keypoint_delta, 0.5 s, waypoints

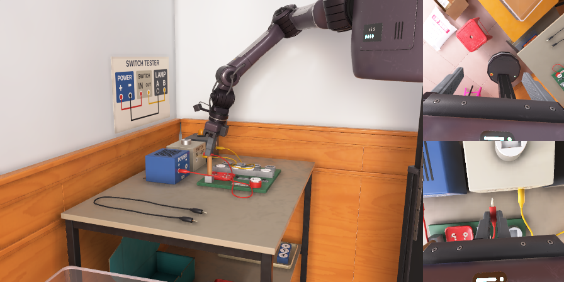R -9 339 1414, -24 97 10, 35 -1 94, 11. L 125 -109 603, 0 100 0, -34 0 94, 110. Base. Camera 413, 0 21 98, 100 0 0

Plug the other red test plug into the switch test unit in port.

R499521501503500511495500491 L503499500499500499499501499 B500500500
